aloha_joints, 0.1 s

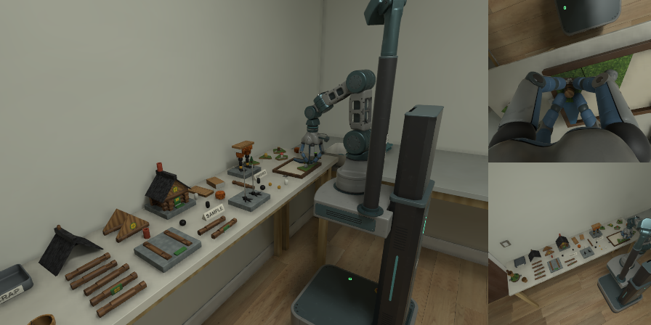R joints 78 -67 -3 133 -1 49 -40, 358 -210 37, 1 0 -100, 87 50 1, 25, tips 0 -23 156, 22 0 158, 0 22 157, -22 0 157. Torso joints 532. Base. Camera -292 1153 562, 60 -73 -34, -78 -62 -4
[1.356, -1.166, -0.054, 2.329, -0.009, 0.852, -0.706, 0.16, 0.000, -0.023, 0.156, 0.022, 0.000, 0.158, 0.000, 0.022, 0.157, -0.022, 0.000, 0.157, 0.532, 0.000, 0.000, 0.000]

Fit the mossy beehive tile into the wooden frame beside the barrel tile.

[1.356, -1.166, -0.054, 2.329, -0.009, 0.852, -0.706, 0.20, 0.000, -0.025, 0.158, 0.026, 0.000, 0.158, 0.000, 0.026, 0.157, -0.026, 0.000, 0.157, 0.532, 0.000, 0.000, 0.000]
